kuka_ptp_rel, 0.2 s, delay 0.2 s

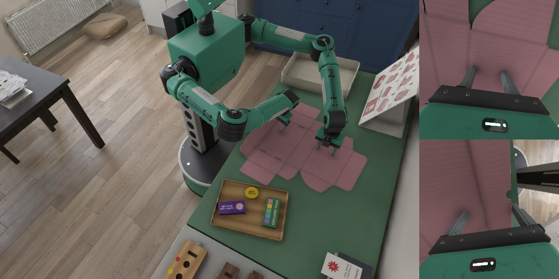R joints 94 12 -110 102 -69 74 -13, 420 25 43, -34 -3 -94, -93 -10 35, 103. L joints 88 14 -106 66 95 -74 148, 701 53 15, 1 -1 -100, 100 10 1, 58. Torso joints 579. Base. Camera 944 -818 1135, -49 40 -77, 72 68 -11

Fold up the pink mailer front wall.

R: PTP_REL {A1 2.21, A2 -1.01, A3 -2.56, A4 7.18, A5 -9.02, A6 -4.07, A7 9.97}
R: GRIP(99.7)
L: PTP_REL {A1 0.04, A2 0.05, A3 0.00, A4 0.12, A5 -0.02, A6 0.01, A7 0.07}
L: GRIP(60.2)
